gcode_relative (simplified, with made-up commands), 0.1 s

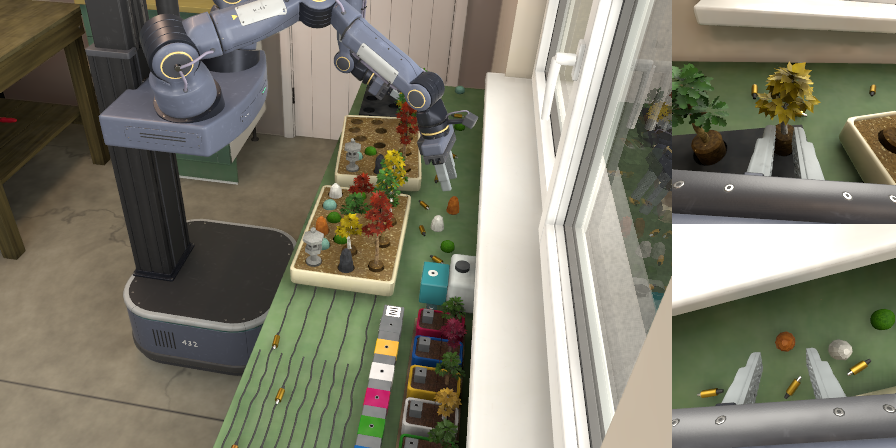R 680 -135 87, 34 -5 -94, -16 -99 0, 46. L 544 319 55, 88 -16 -44, -17 -99 0, 17. Base. Camera 676 -1444 917, -16 78 -60, 98 20 1

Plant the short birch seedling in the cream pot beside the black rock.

T2 G91 G1 X5.1 Y-1.5 Z-0.7 A0.3 B0.1 C-0.1 S14.4
